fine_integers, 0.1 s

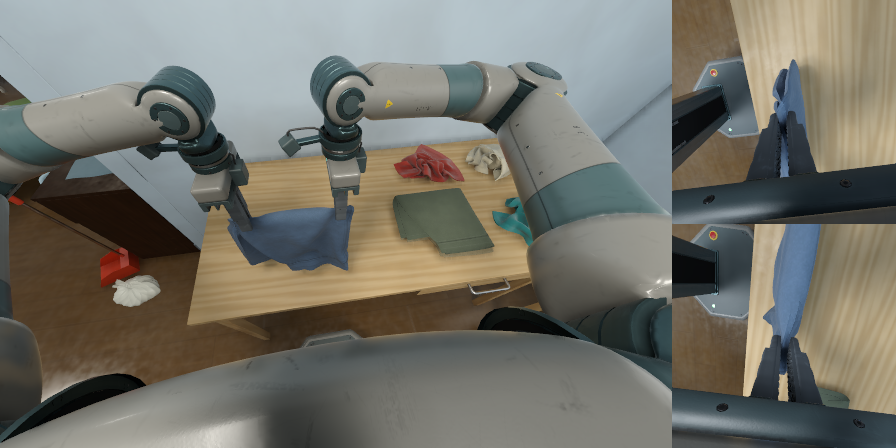R 422 -66 1102, -7 0 -100, 100 -1 -7, 9. L 423 147 1102, -7 0 -100, 100 -1 -7, 8. Base. Head -9 57. Camera 125 -10 1524, 53 -8 -84, -15 -99 0
42180,-6551,110177,-21995,-21737,843,914,42302,14711,110180,-21920,-21780,815,825,0,0,0,-1515,10006

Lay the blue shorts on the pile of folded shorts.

42177,-6434,110230,-21998,-21752,840,491,42292,14854,110185,-21912,-21783,793,457,-3,-332,-4,-1512,10004
